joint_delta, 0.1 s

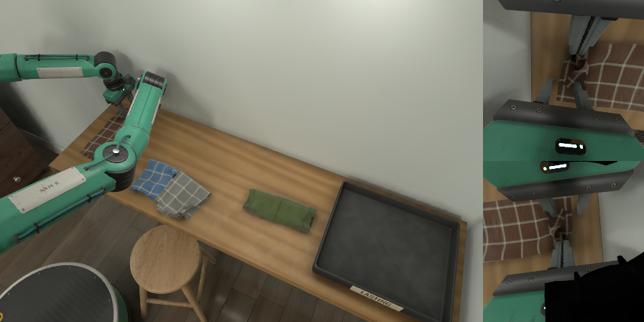R joints 72 8 -77 41 -85 73 105, 763 -14 22, -6 44 -90, 98 21 4, 2. L joints 77 11 -89 51 81 -74 -44, 765 62 17, 8 -8 -99, -99 -10 -7, 42. Torso joints 683. Base. Camera 234 -809 927, 50 33 -80, 55 -83 0

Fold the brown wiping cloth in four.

R500500500499500500500498 L498503500501499503499500 B500500500
